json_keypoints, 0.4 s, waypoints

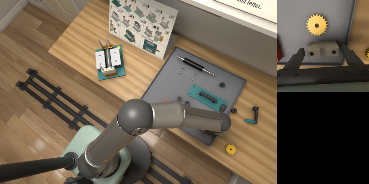R 449 -343 45, -1 0 -100, 10 -100 0, 89. Base. Camera 267 -207 958, 17 27 -95, 54 -83 -14
{"arm": {"points": [449.9, -343.4, 164.9, 443.7, -289.2, 44.9, 454.2, -397.8, 44.9]}, "base": [0.0, 0.0, 0.000]}

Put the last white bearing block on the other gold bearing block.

{"arm": {"points": [449.8, -342.9, 164.9, 445.1, -303.7, 44.9, 452.7, -382.4, 45.0]}, "base": [0.0, 0.1, 0.000]}
